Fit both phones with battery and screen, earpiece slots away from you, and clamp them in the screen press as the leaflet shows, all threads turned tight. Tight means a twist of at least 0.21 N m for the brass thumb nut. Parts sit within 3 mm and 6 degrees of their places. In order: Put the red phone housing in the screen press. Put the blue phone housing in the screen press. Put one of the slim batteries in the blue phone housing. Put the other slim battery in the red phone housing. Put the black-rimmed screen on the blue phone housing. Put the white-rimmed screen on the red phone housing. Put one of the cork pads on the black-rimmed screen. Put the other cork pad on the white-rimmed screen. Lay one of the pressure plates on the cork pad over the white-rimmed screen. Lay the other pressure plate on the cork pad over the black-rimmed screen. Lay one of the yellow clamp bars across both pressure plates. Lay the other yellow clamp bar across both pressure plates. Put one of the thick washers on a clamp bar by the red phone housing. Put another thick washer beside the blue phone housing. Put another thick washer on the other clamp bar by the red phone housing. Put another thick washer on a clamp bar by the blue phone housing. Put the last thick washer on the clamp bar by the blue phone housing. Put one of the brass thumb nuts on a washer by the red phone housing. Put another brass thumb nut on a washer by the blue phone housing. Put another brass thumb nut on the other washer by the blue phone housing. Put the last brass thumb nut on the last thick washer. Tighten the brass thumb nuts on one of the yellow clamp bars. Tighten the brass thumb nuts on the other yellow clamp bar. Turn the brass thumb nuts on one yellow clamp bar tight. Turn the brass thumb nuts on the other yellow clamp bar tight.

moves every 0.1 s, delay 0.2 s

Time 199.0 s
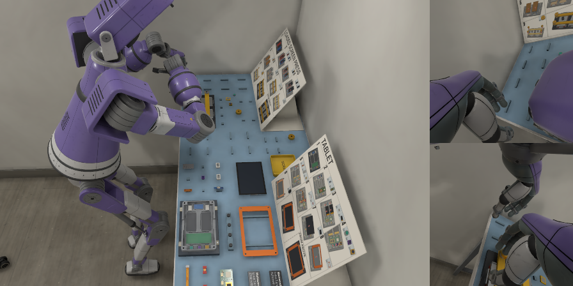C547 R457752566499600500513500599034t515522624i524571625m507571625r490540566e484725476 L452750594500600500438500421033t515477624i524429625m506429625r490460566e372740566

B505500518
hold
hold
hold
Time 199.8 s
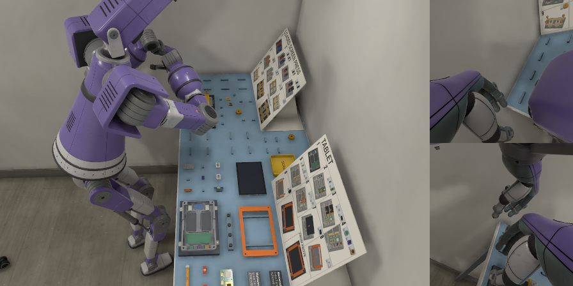C547 R453752571499600500507500600035t515522624i524572625m507571625r490540566e486725482 L446750598500600500443500418033t515477624i524429625m506429625r490460566e369740565

R540504468500521500500
R549504462500525500500
R554505458500528500500
R554505458499529500500e511504461
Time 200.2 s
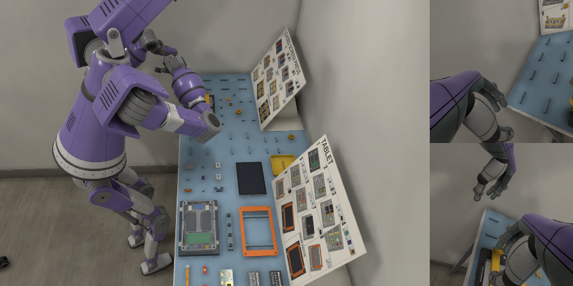C547 R468753559499600501533500594038t515520624i524573625m507574625r490540566e490728470 L446750598500600500443500418033t515477624i524429625m506429625r490460566e369740565

R554506457499530500500e510502462
R555505457499530500500e508501463
R554505458499529500500e505501466
R554505458499529499500e504499468
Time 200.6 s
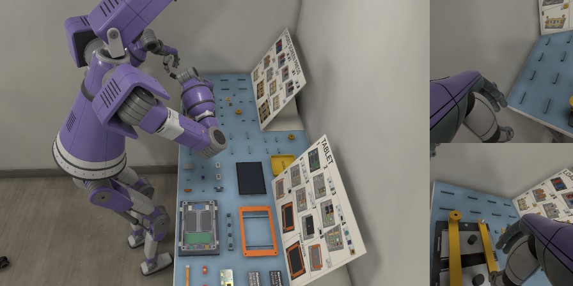C547 R490756542499600501569500573038t515520624i524573625m507574625r490540566e494730454 L446750598500600500443500418033t515477624i524429625m506429625r490460566e369740565

R554505458499529499500e504498470
R555505458500529499500e503497473
R556505460500528500500e503496477
R558506462499526500500e504494481
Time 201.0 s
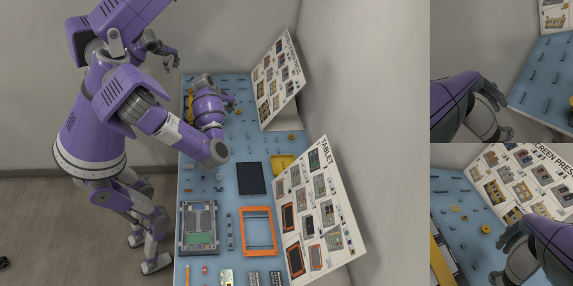C547 R512758524499600501592500539038t515520624i524573625m507574625r490540566e495729441 L446750598500600500443500418033t515477624i524429625m506429625r490460566e369740565

R561506469499522500500e506492488
R563507477499517499500e508490496
R567508487500511499500e511488504
R568509495500505499500
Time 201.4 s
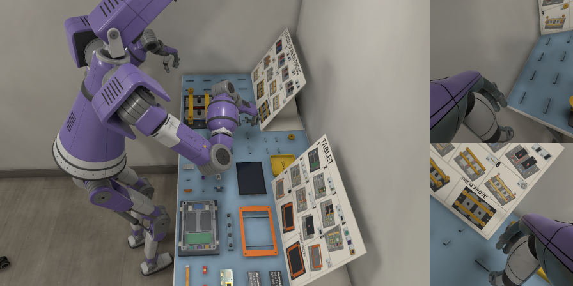C547 R537760511499600500600501508038t515520624i524573625m507574625r490540566e498726436 L446750598500600500443500418033t515477624i524429625m506429625r490460566e369740565

R568508501
R567508503
R560508504
R549508503
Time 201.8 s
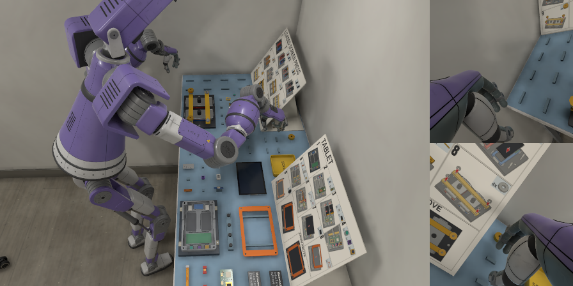C547 R564764510499600500600501503039t515520624i524573625m507574625r490540566e503721443 L446750598500600500443500418033t515477624i524429625m506429625r490460566e369740565

R535509503
R523510502
R511507502
hold
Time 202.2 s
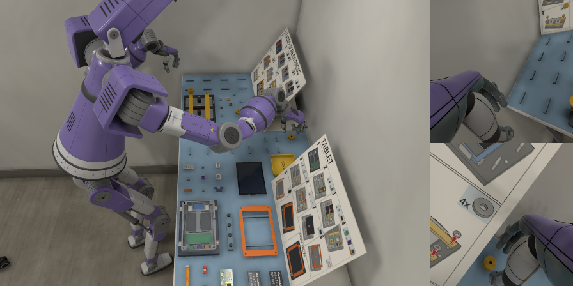C547 R580768510499600500600501503039t515520624i524573625m507574625r490540566e505716453 L446750598500600500443500418033t515477624i524429625m506429625r490460566e369740565

R500500502
hold
R499502501
R498509500
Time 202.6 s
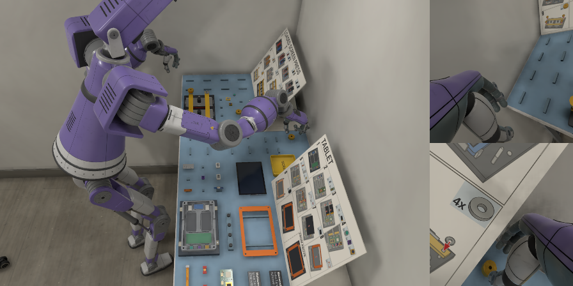C547 R581769510500600500600500504039t515520624i524573625m507574625r490540566e505716453 L446750598500600500443500418033t515477624i524429625m506429625r490460566e369740565

R496517500500501500500
R497519499
R498516499
R500508500
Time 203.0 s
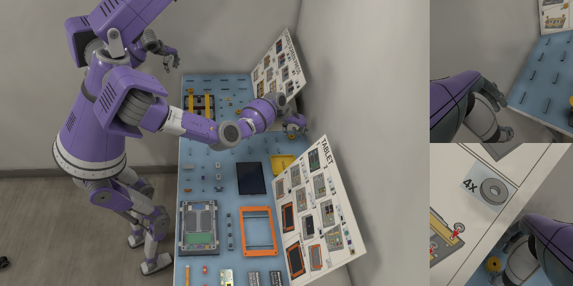C547 R580774510499600500600501503039t515520624i524573625m507574625r490540566e504718454 L446750598500600500443500418033t515477624i524429625m506429625r490460566e369740565

R499504500t500502500i500497500m500497500
Rt500508500i500492500m500491500
R500501500t500511500i500488500m500488500
Rt500501500i500499500m500499500
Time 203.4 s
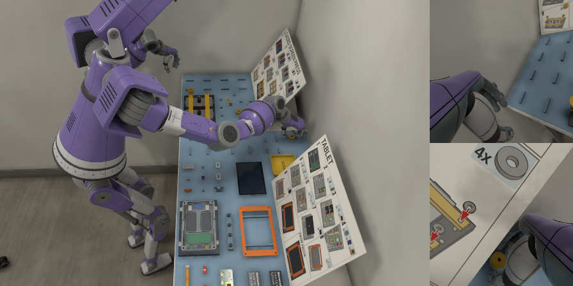C547 R580776510500600500600500503033t515523624i524570625m507571625r490540566e504718455 L446750598500600500443500418033t515477624i524429625m506429625r490460566e369740565

Rt500504499i499498499m500499499r500500499
Rt501509498i499497499m500497498r500500497
Rt501511498i499494499m499494498
Rr500500497
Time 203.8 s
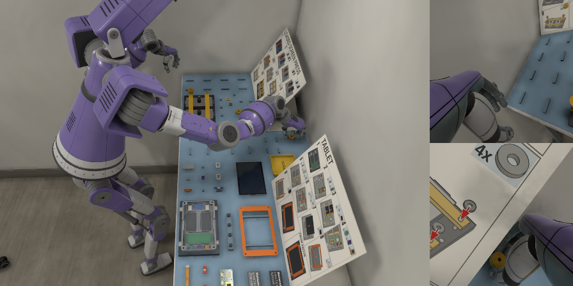C547 R580776510500600500600500503023t515528624i523566625m507566625r490540565e504718455 L446750598500600500443500418033t515477624i524429625m506429625r490460566e369740565

Rt501509498i499493498r500500497
Rt501510498
Rm500496499r500500497
R500498500r500501497
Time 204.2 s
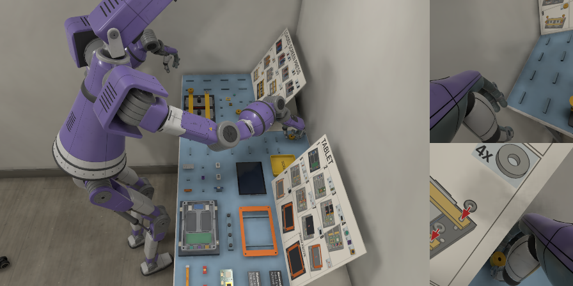C547 R580776510500600500600500503021t515529624i523565625m506564625r490540561e504718455 L446750598500600500443500418033t515477624i524429625m506429625r490460566e369740565

R500489500
R498476500e505494489
R487463499t500510497r500501498e505495480
R472460498e502499473
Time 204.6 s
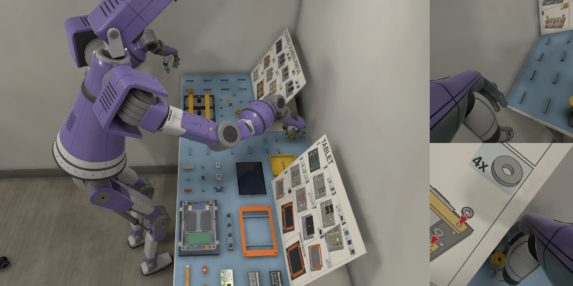C547 R579772511500600500600500503021t515528624i523565625m506564625r490541558e504717453 L447750598500600500443500418033t515477624i524429625m506429625r490460566e369740565

R452473498500500500500e495509470
R436490498r500501499e488516470
R427499498
R428500499500499501500
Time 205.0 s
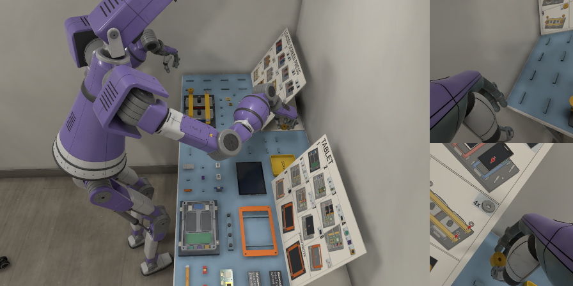C547 R562761510501600501600499503021t514529624i523565625m506564625r490542556e503720441 L446750598500600500443500418033t515477624i524429625m506429625r490460566e369740565

R429502502499496501500
R429501508499493501500
R430501516500488501500e489513501
R431501522500483501500e491511507
